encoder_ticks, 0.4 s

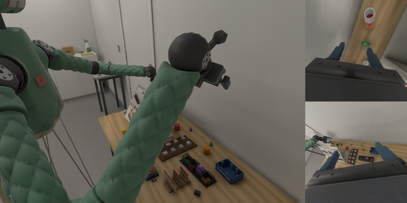R joints 37 46 0 113 -97 84 1, 765 -383 557, 56 63 -54, 63 -74 -22, 110. L joints 39 60 -49 102 -120 64 -35, 808 415 160, 41 -16 -90, -87 -37 -34, 68. Torso joints 811. Base. Camera 500 -892 756, 15 89 -44, 98 -20 -7
2465,2576,2044,3334,947,3005,2056,110,2497,2726,1494,3210,681,2780,1649,68,811,0,0,2048

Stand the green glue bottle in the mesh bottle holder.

2465,2576,2043,3333,947,3005,2056,110,2463,2734,1532,3111,973,2777,1467,68,811,0,0,2048
